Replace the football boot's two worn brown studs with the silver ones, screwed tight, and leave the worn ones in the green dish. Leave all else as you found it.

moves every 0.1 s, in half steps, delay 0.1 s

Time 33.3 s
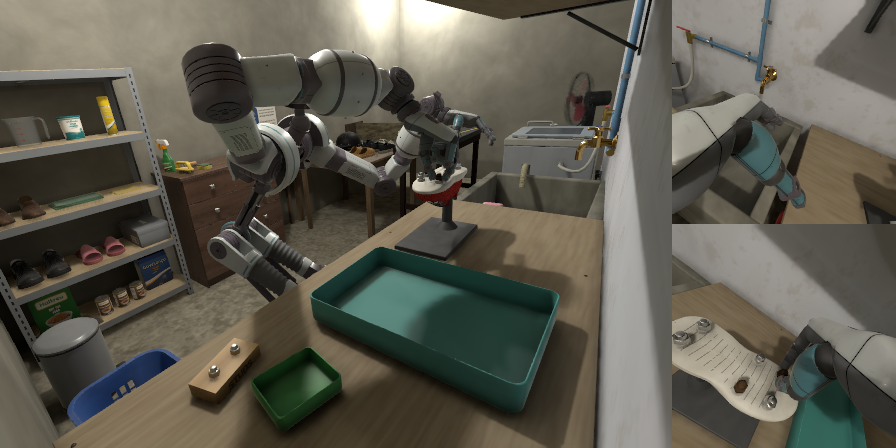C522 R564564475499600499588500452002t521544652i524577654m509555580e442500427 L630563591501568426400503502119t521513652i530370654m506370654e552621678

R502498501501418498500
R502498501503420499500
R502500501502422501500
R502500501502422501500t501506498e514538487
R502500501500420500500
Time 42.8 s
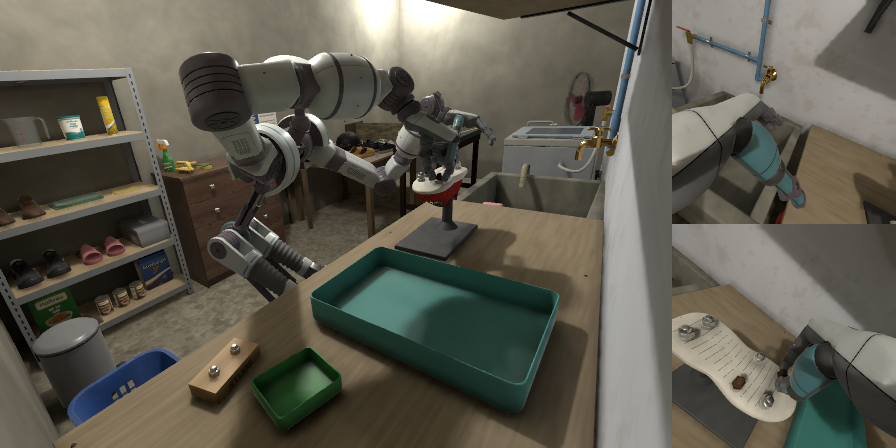C522 R564564475499600499591501459002t521543653i524575655m509554580e442503425 L630563590501568426400503502119t521513652i530370654m506370654e552620678

R500496500503418499500
R501496503503422499500t502505499
R501498503501422498500e505540487
R501498503502420501500
R500500500502420501500
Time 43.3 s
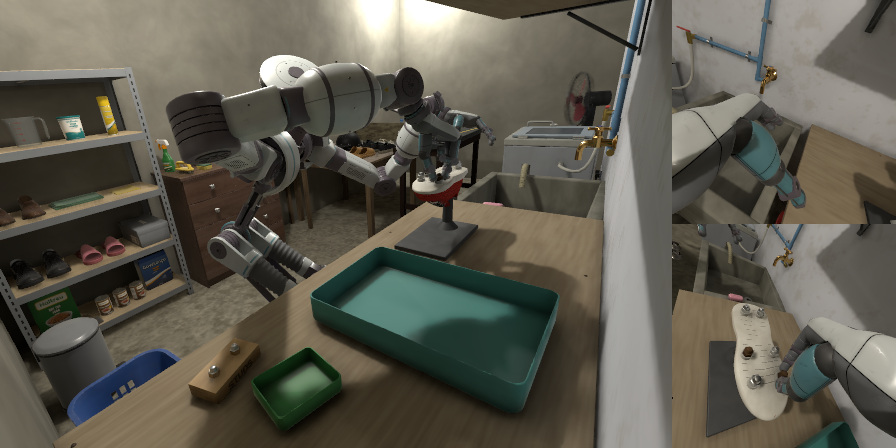C522 R564563475500600499595500531003t521542653i524574655m509556578e436517419 L630563591501568427400503502119t521513652i530370654m506370654e552620678

R501500503500418500500
R501500503500416500500
R501500503499432502500t501503499i501497499
R501500503501458503500t500501500i500501500
R499500502502496501500t499500500
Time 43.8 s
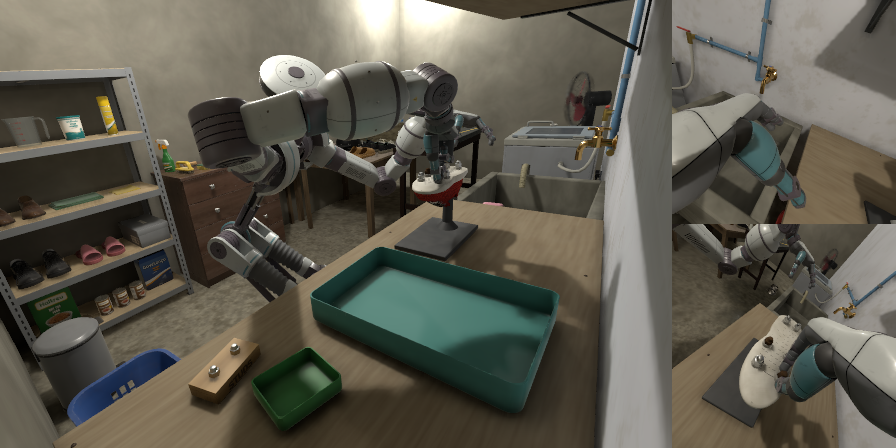C522 R564563475501600500553500585004t521541653i524573655m509556578e447519419 L630563590501568427400503502119t521513652i530370654m506370654e552620678

R498500499500532500500i500502500
R498500499500558500500t500500499e457506494
R498500499500574500500t500499499i499502500
R498500499500582500500t501497500i499503500
R499498502498582499500
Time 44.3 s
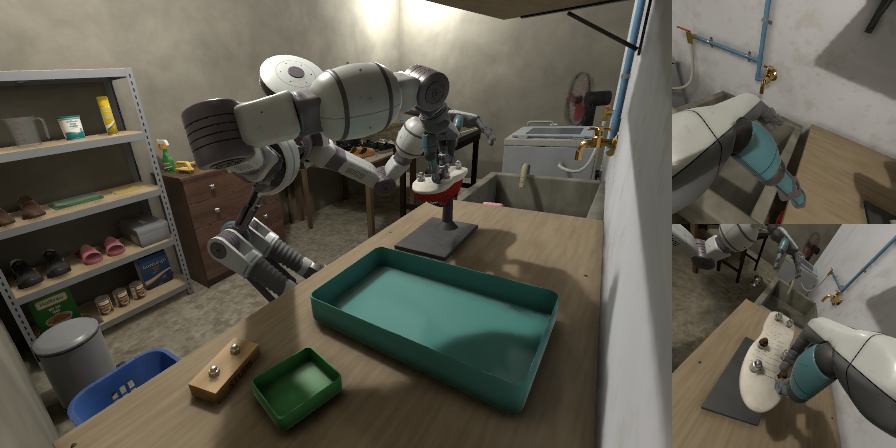C522 R564563475499600500580500561007t520539652i524576655m509556578e439519419 L630563591501568426400503502119t521513652i530370654m506370654e552620678

R499498502499580497500t501499500e474482505
R500500500499580497500i500502500m500499505
R498502499499582497500m500500506
R500498500498582499500t500499500m500499505
R499498502498584499500t500499501m500499508e528436528
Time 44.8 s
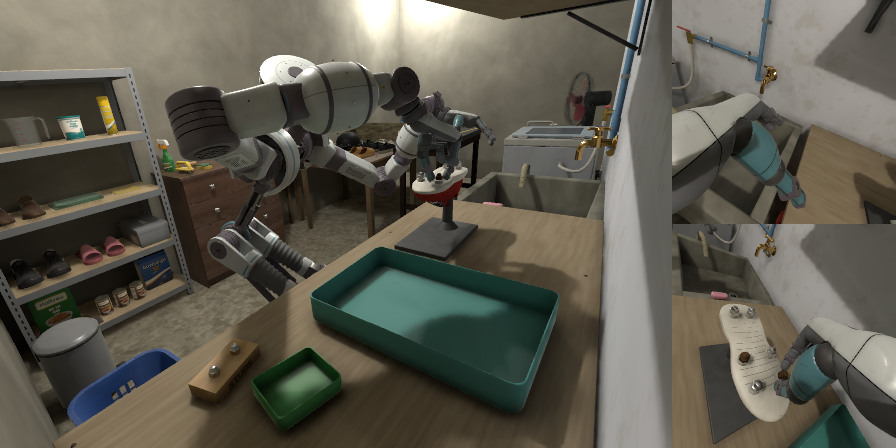C522 R564564475499600501600501501010t521538652i523580655m509555582e436513421 L630563591501568427400503502119t521513652i530370654m506370654e552620678

R500500500498590499500m500500505
R500502500498594499500m500501504
R502500501498602499500m500500503
R501500503499610502500m500500503
R501498503499614502500e606408588
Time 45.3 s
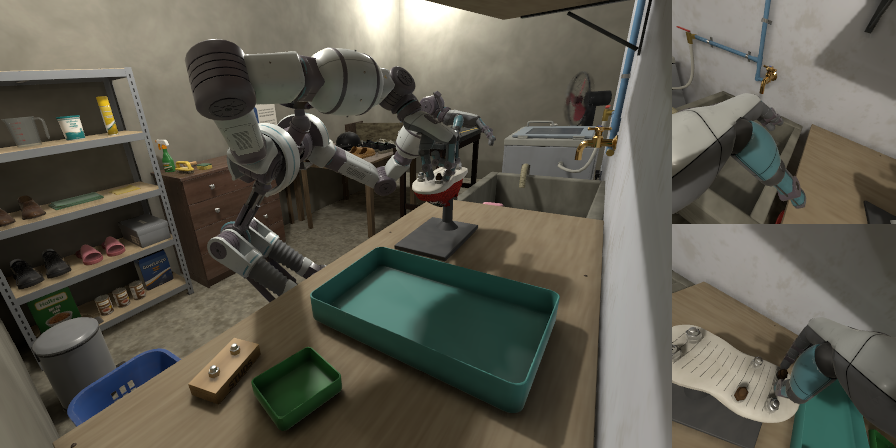C522 R564564475500600502569501428011t521536653i523580655m509555589e448493431 L630563590501568427400503502119t521513652i530370654m506370654e552620678

R501500503497616501500m500500502
R500502500496618502500
R500502500498616503500t500501500m500499501
R502498501498588503500t500505500i499501500e571480553
R500498500496550502500t500505500
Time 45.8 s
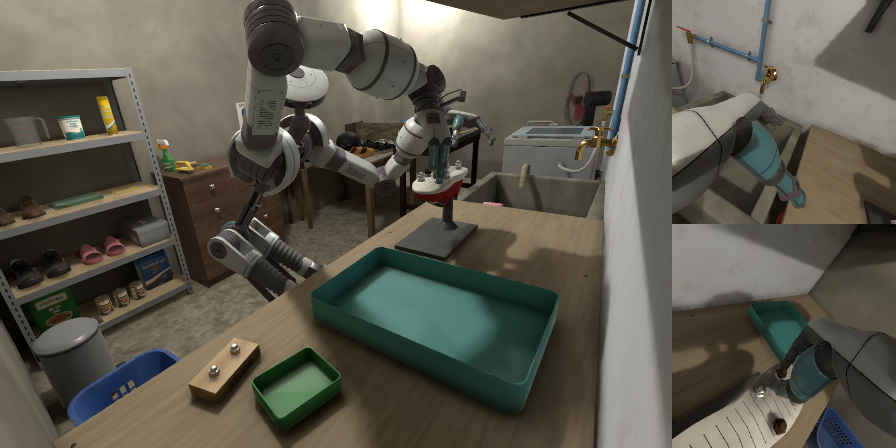C522 R563563475501600501467502406010t521537653i523580655m509554593e476475454 L630563591501568427400503502119t521513652i530370654m506370654e552620678

R499500497497520501500t500505500i500501500
Rt500502500i500498500
Ri500501500
Ri500497500
Ri500496500
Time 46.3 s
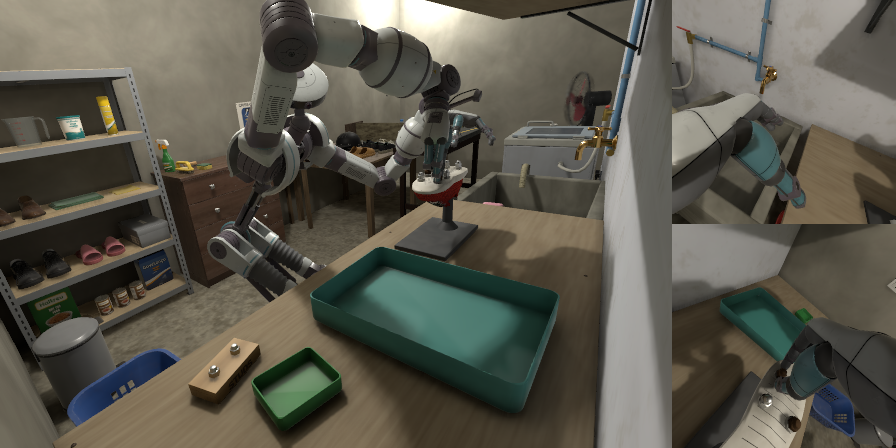C522 R563563475500600500454500411005t521541654i523580655m509554593e478475456 L630563591501568427400503502119t521513652i530370654m506370654e552620678

R498500499500492500500
R498500499500472500500i500495500
R499498497500446500500t500503499i500499499
R499498497500416500500t501507498i501496498m500500498e437522449
R499498497500396500500t501510497i501493497m500499496
